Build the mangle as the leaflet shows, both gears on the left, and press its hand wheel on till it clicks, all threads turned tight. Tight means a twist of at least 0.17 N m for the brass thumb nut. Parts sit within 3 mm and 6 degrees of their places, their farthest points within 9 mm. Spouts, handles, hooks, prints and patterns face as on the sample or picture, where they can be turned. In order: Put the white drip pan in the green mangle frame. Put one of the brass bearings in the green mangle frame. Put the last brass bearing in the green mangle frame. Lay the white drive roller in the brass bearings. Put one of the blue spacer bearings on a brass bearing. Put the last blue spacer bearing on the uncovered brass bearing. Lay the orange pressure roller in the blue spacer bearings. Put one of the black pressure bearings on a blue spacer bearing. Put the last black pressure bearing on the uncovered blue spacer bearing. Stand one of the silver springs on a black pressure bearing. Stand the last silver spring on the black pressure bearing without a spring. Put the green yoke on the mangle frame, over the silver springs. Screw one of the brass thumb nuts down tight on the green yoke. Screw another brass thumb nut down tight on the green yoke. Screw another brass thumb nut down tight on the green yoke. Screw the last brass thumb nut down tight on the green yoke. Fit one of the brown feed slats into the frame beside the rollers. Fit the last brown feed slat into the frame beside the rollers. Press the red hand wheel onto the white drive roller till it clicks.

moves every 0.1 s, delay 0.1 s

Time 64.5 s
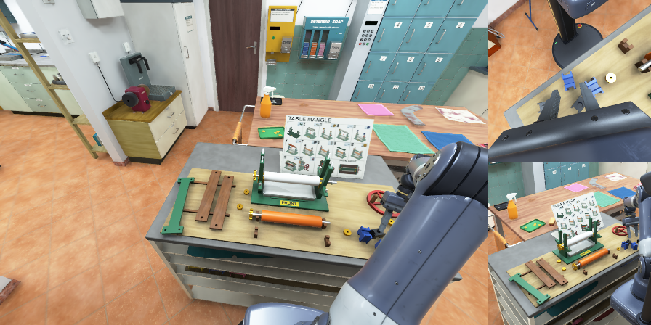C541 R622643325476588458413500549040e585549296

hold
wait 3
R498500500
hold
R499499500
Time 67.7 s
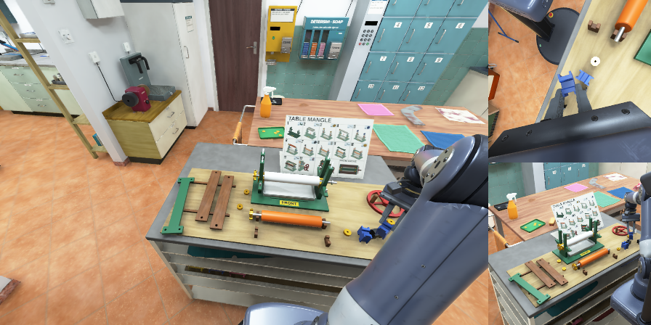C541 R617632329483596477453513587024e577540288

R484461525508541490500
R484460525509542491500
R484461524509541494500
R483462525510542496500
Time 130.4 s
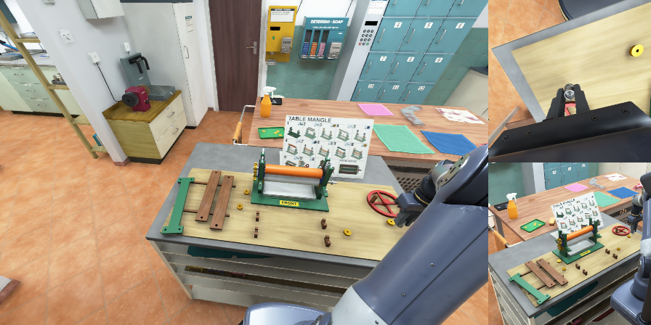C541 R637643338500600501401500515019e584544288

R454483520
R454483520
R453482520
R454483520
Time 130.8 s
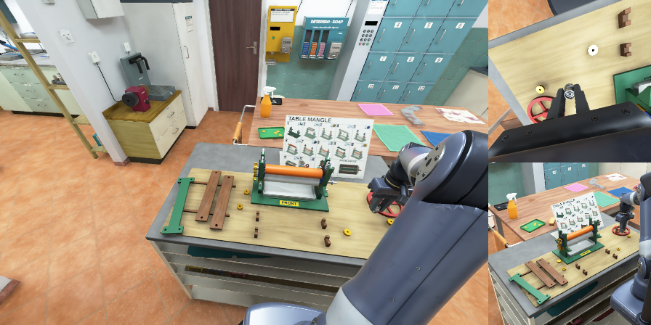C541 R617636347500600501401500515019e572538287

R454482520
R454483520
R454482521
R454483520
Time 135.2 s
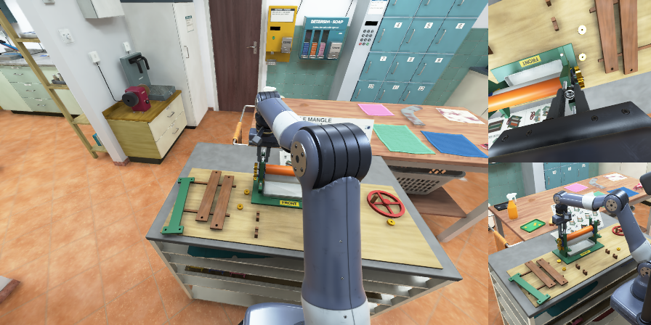C541 R522618390499600501401499515019e536545307

R501500499500500500510
R501500499500500500509
hold
hold
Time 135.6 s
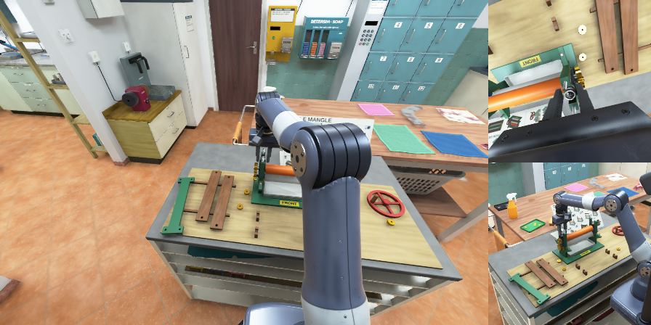C541 R522618390499600500401499515028e536545307

R500493499
R500484499
R501475498
R501467499
R497467498500500500525
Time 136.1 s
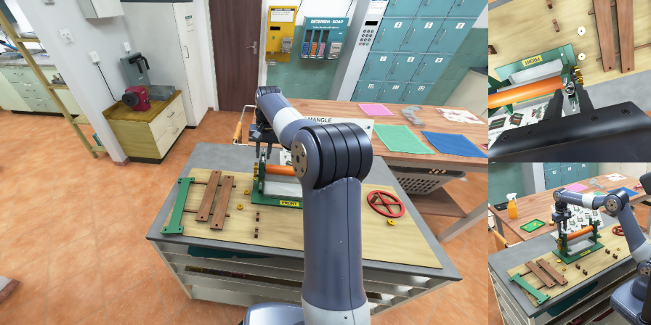C541 R522612390499600501401499514028e536545306

R489472496
R477487493500499500500
R465507490500498500500
R457521488500497500500
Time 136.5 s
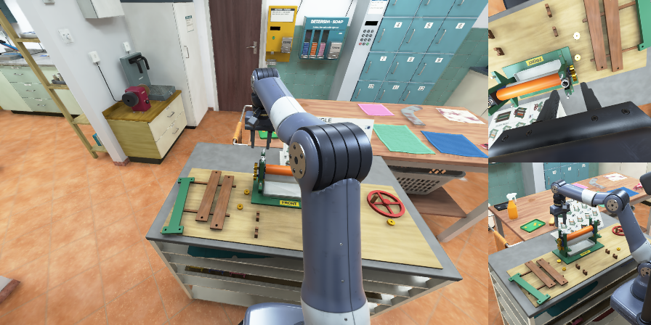C541 R517601389499600501401499514048e534544305

R456524488500497500500
R456524488500497500500
R457524488
R456524488500498501500
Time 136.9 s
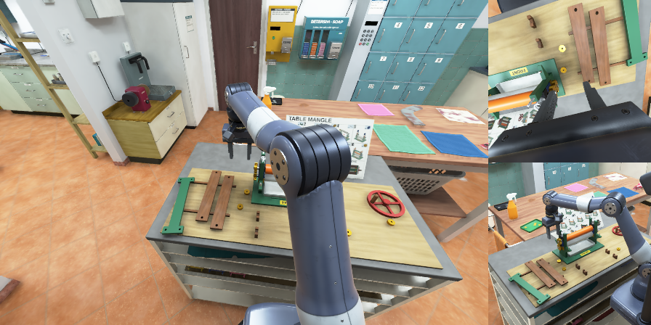C541 R498611384500600500400500510053e527545305

R457524489500497501500
R456524488500497500500
R456524488500497500500
R457524489501497501500
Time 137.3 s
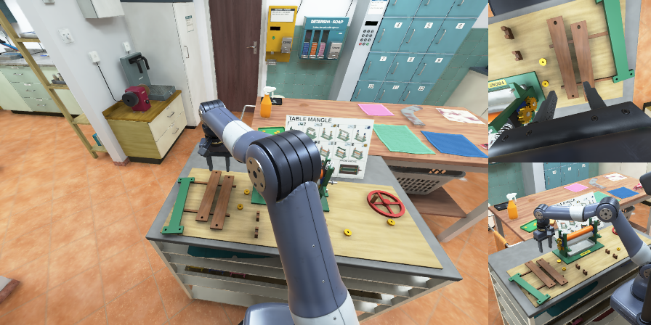C541 R478622379500600500400500506053e517549306

R457524488
R456524488500498501500
R456524488500497500500
R456524488500497500500
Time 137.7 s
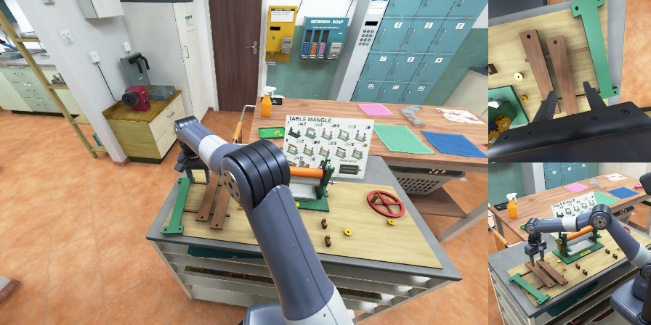C541 R458633375500600500400500503053e507556307

R458523489500497501500
R465521491
R478517493
R489512496500499500500
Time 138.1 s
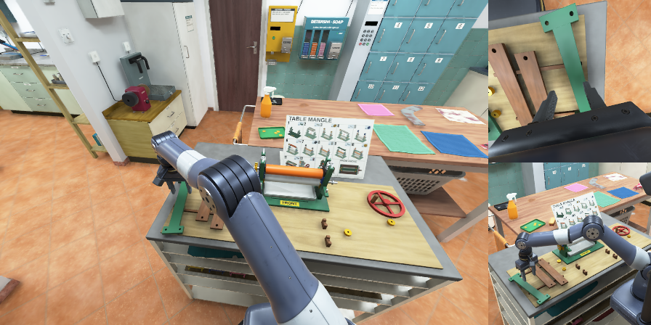C541 R440644371500600500400500499053e496566309

R496505498
hold
hold
hold
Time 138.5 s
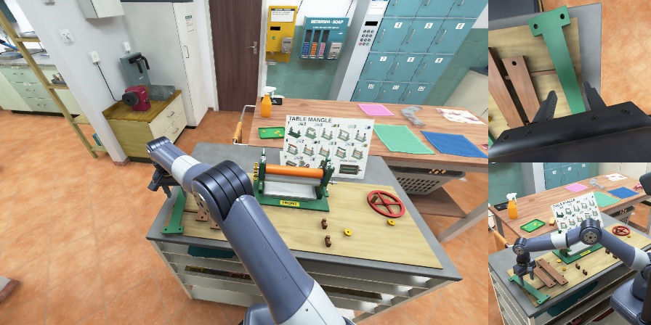C541 R437647370500600500400500498053e493568309

hold
R502508500501500501500
R502517500
R501523499
R501523499
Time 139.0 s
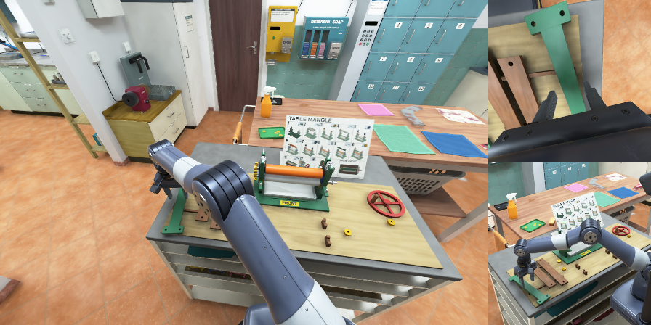C541 R437651370499600501400499498053e493569310

R501518499
R501510500
R501504499
R501501499
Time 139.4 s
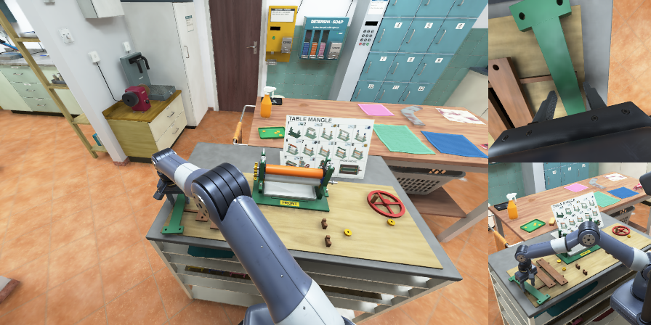C541 R437659370499600501400499498053e492572311

hold
R501499499500500500478
hold
hold
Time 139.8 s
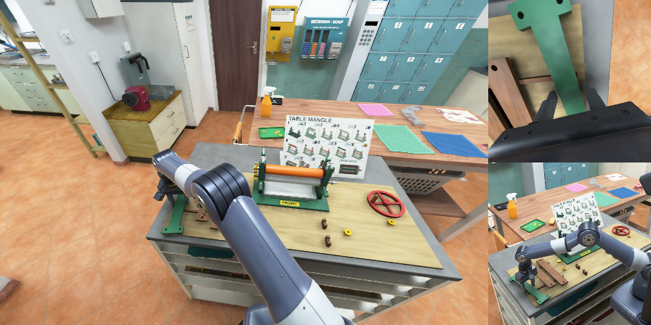C541 R437659370499600501400499498048e492572311

hold
hold
hold
R503490500500499500490
R507481500500498500500
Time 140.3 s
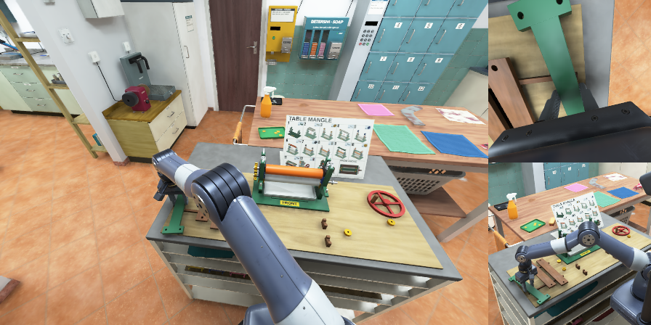C541 R438659370499600501400499498038e492572311

R515473502500495500500
R523468502500491500500
R531465503500488500500
R537463504500486500500
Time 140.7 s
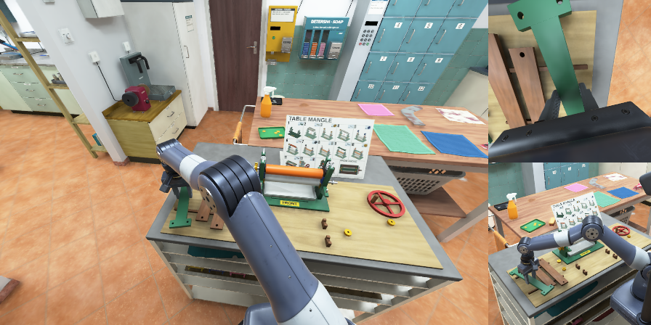C541 R445648371499600501401499487038e497565309

R540463505500485500500
R540464505500485500500
R540465504500485500500
R540464504500485500500
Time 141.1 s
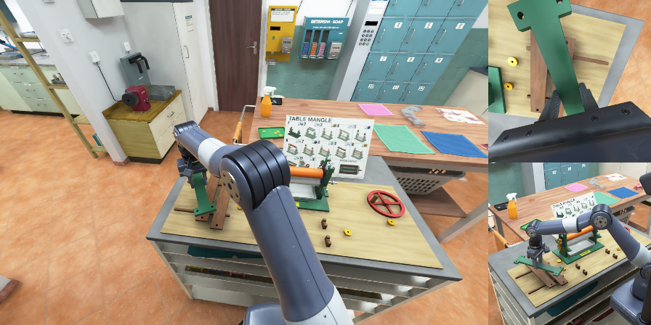C541 R462633373499600500406499465038e508554306

R540464505500485500500
R540465505500485499500
R541465505500485499500
R541466505501485500500
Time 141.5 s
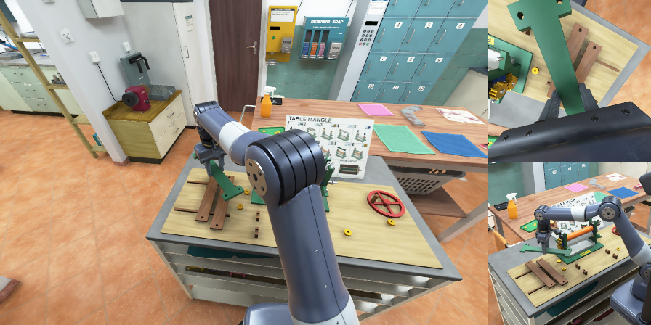C541 R479618376499600500417499444038e518546302

R544469505501484500500
R547473505500484500500
R549479506500484500500
R549484506500484500500
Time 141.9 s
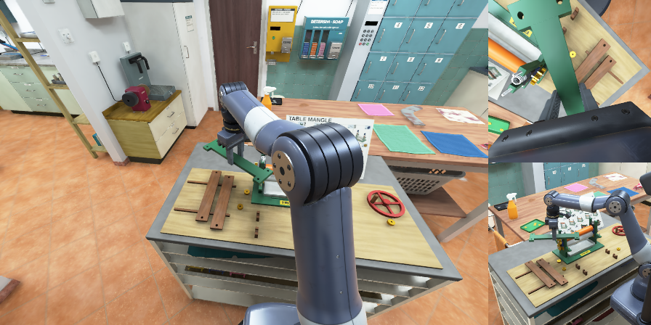C541 R498606378498600500433499426038e527541299

R551489506500484499500
R552492506500485499500
R553494506500485500500
R552494506500485500500
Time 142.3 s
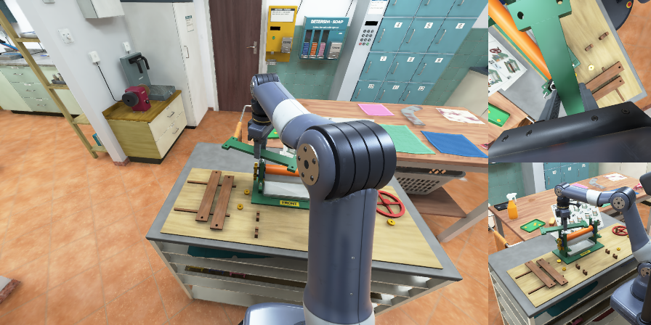C541 R521602381499600500453499412038e536539298

R552494507500485500500
R552496507501485500500
R547500505501486499500
R540503504500488499500
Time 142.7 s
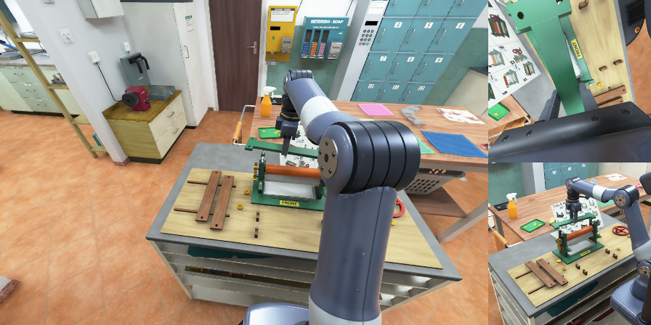C541 R543601384498600500474500403038e544540299

R528508503500492500500
R515511501500496500500
R506507499
R502501499
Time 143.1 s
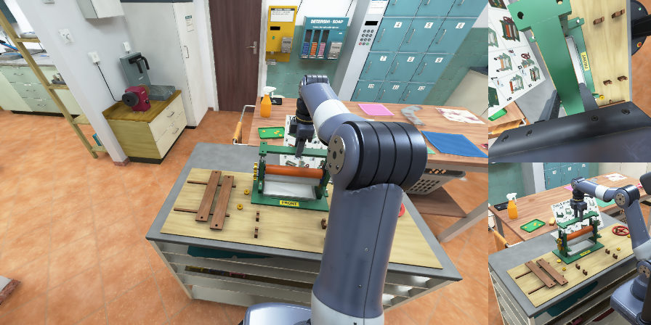C541 R553605386499600500485500401038e548541301

hold
hold
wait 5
R500502498
R500506498
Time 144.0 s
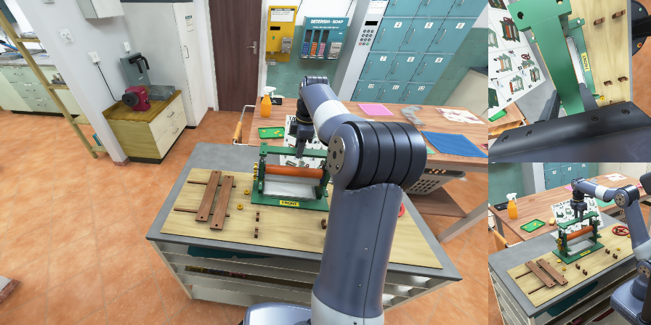C541 R553606386499600500485500401038e548541301

R501508499501499500500
R501508499
R501509499500500500500
R500508499
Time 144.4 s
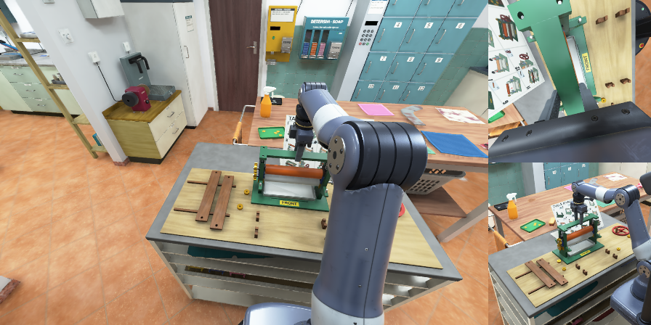C541 R553610386499600501486500401038e548541301

R500508499
R500507498
R501504498
hold
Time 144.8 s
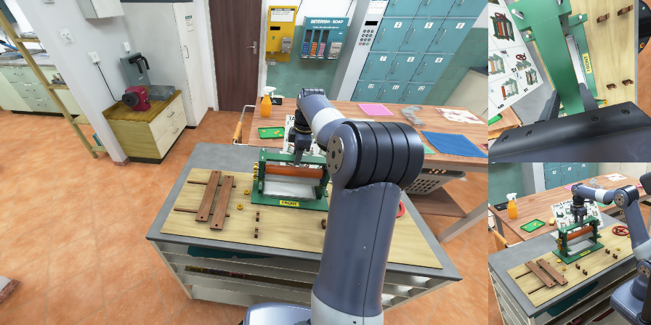C541 R553614386499600500485500401038e548541302

hold
R500500499500500500510
R500500499500500500508
hold
hold
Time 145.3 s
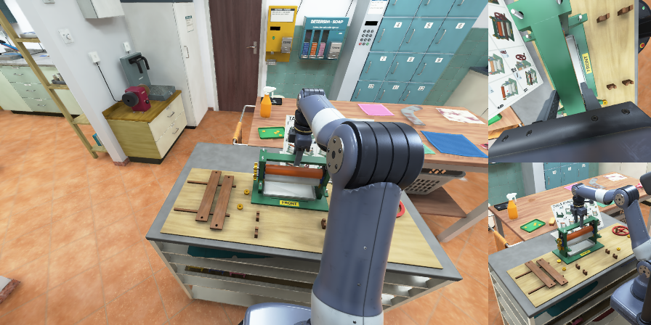C541 R553614386499600500485500401048e548541302

R501498499
R501490499
R500480499500499500493
R495472497500497500500
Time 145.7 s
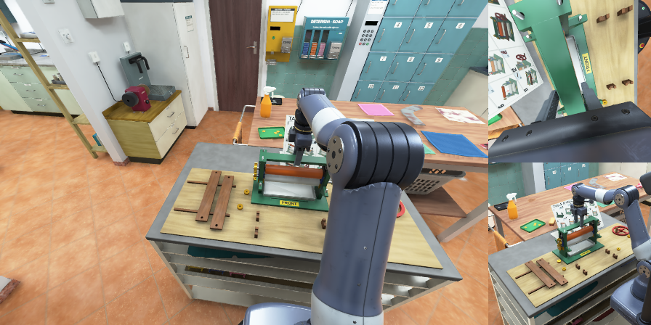C541 R553613386499600500485500401046e548541302

R487470493500492500500
R473476487500484500500
R460485483500476500500
R453491481500471500500
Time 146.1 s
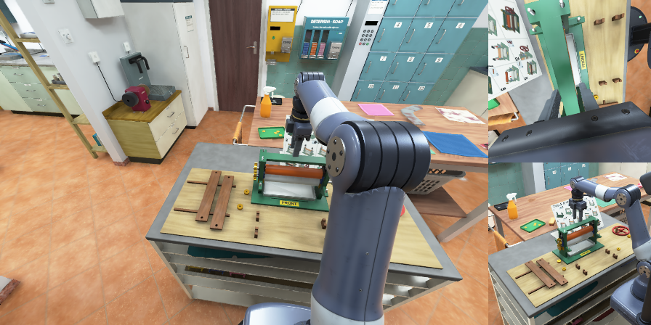C541 R547601383499600500499500400039e546539298

R452495480500469500500
R457508482500469501500
R462523484500469501500
R467534486500469500500
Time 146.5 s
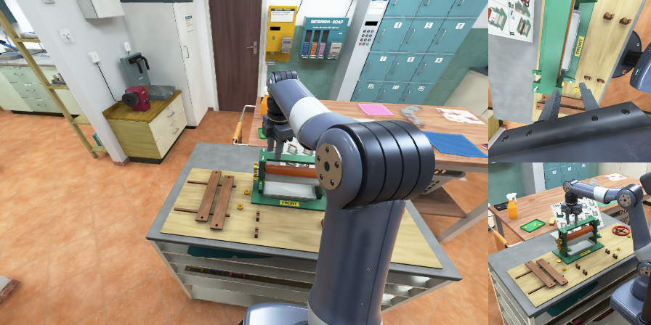C541 R527601376500600500542500409039e540536292

R470540487500470500500
R472543488500471501500
R473543488500471501500
R473541488500470500500
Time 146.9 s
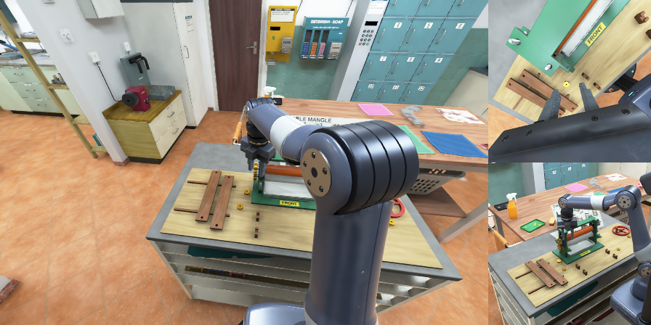C541 R513618370500600500578500438039e535536292

R473542488500471500500
R477544490500476501500
R484543492500482501500
R492534496501491500500
